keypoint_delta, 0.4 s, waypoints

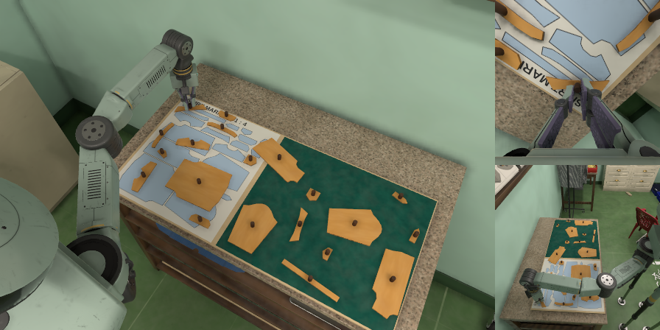R -217 1003 920, 0 100 0, -99 0 -14, 11. Base. Camera 1042, -1 84 55, 100 2 0

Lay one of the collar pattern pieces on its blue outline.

R501476499490501498512501501 B500500500
